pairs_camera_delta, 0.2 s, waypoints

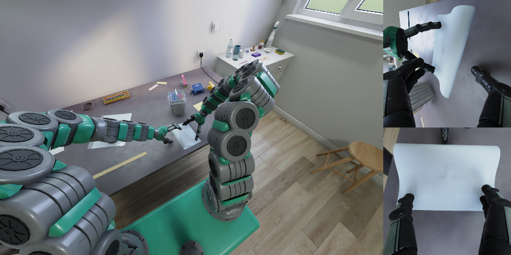R -8 23 901, -53 74 42, -56 -68 48, 126, tips 0 -75 146, 12 74 147, -12 74 147. L -108 46 834, 63 10 77, -48 83 29, 91, tips 0 56 144, 12 -52 147, -12 -52 147. Camera 735, 0 -62 -78

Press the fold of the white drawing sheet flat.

R: position x=+0 y=+1 z=+1 rotation rx=+0.5 ry=-0.2 rz=+0.2 thumb thumb_x=+0 thumb_y=+0 thumb_z=+0 index index_x=+0 index_y=+0 index_z=+0 middle middle_x=+0 middle_y=-1 middle_z=+0 | L: position x=-15 y=+2 z=-12 rotation rx=-10.0 ry=-3.7 rz=-11.1 grip=+30 thumb thumb_x=+0 thumb_y=+30 thumb_z=-8 index index_x=+0 index_y=+0 index_z=+1 middle middle_x=+0 middle_y=+0 middle_z=+0
